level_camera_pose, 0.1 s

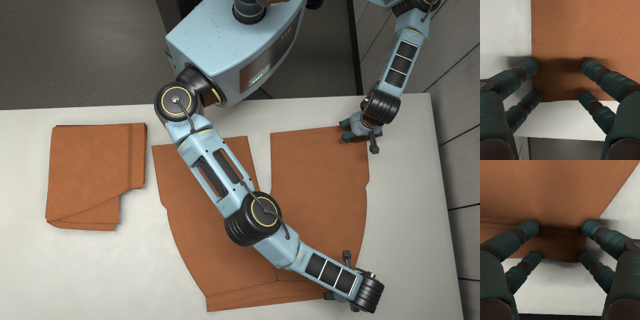R 269 1166 -87, 0 100 0, 99 0 12, 41, tips 19 -28 131, 19 29 131, -19 29 131, -19 -29 131. L 337 1165 339, 0 100 0, -99 0 -12, 40, tips 19 28 131, 19 -28 131, -19 -28 131, -19 28 131. Base. Camera 1188, 0 98 22, 100 0 0
R567791228500600500599500512041t500500500i500500500m500500500r500500500 L584791335500600500401500488040t500500500i500500500m500500500r500500500 B500500500

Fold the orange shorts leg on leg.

R567792228500600500599500512041 L584792335500600500401500488041
